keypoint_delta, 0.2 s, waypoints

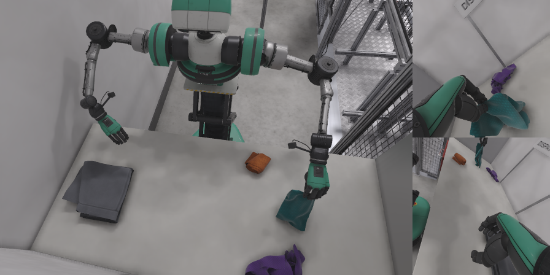R -503 973 584, 1 100 -1, 73 -1 -68, 48, tips 15 16 124, 21 78 125, 4 78 125, -12 79 122, -27 81 109. L 323 928 250, -7 92 -38, 18 38 91, 0, tips 15 -35 124, 21 -49 125, 6 -50 127, -12 -48 122, -27 -49 110. Base. Camera 1950, -7 87 49, 100 8 0

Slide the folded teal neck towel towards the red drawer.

R500501500496499503503499497t500500500i500500500m500500500r500499500l500500500 L508530538496495490496493490t506461480i497523488m500513493r500500500l500500500 B500501500
